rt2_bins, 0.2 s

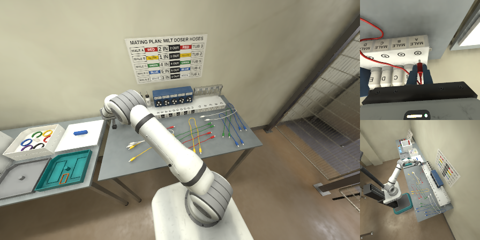R 762 364 107, 71 -6 -70, 8 100 1, 13. Base. Head -17 47. Camera 0 127 747, 65 -20 -73, -29 -96 0

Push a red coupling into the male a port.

0 130 126 119 128 128 128 255 128 128 128 128 128
